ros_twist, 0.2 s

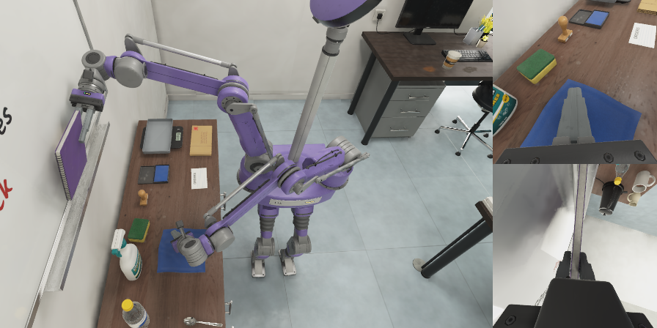R 155 -727 606, 93 -12 -33, 5 97 -22, 13. L 179 -528 84, -66 -39 -64, -51 86 0, 0. Camera 788 -359 1224, -64 10 -76, 9 99 6

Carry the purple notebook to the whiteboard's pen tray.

right_twist: {linear: {x: -0.001, y: -0.021, z: -0.054}, angular: {x: 0.13, y: -0.02, z: 0.00}}
right_gripper: {position: 0.000}
left_twist: {linear: {x: 0.000, y: 0.000, z: 0.000}, angular: {x: 0.00, y: 0.00, z: 0.00}}
left_gripper: {position: 0.000}
